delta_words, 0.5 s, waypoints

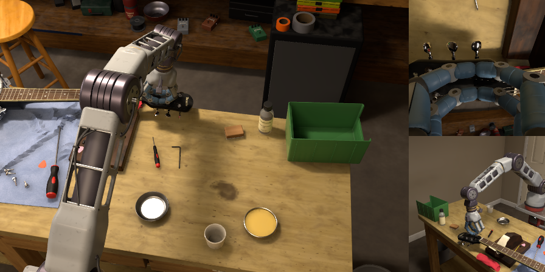R -176 1097 1010, -19 98 1, -98 -19 3, 0, tips 18 -8 130, 18 5 130, -18 7 131, -18 -6 131. Base. Camera 1194, -2 79 61, 100 2 0

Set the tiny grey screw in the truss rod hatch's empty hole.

R left 2 down 6 near 1t500501500i500498498m500496498r500504498 B500500500
